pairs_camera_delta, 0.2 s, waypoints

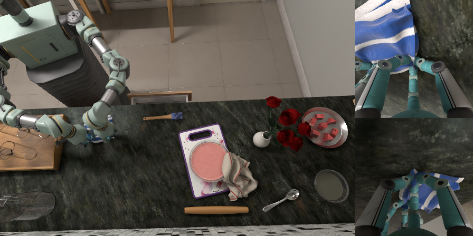R -449 110 1018, 16 32 93, 5 -95 32, 3, tips 0 -8 147, 8 7 145, -8 6 146. L -350 89 1022, -7 38 92, 88 -40 24, 6, tips 0 6 147, 12 -8 146, -10 -7 147. Base. Camera 1899, -4 -35 -93

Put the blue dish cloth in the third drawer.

R: position x=+0 y=+2 z=+3 rotation rx=+0.1 ry=-0.1 rz=+0.1 grip=+24 thumb thumb_x=+0 thumb_y=+26 thumb_z=-18 index index_x=-28 index_y=-18 index_z=-24 middle middle_x=+30 middle_y=-19 middle_z=-26 | L: position x=+1 y=+1 z=+3 rotation rx=+0.1 ry=+0.1 rz=+0.0 grip=+23 thumb thumb_x=+0 thumb_y=-25 thumb_z=-18 index index_x=-30 index_y=+19 index_z=-24 middle middle_x=+32 middle_y=+20 middle_z=-26 | base forward=+0 left=+0 turn_left=+0.0
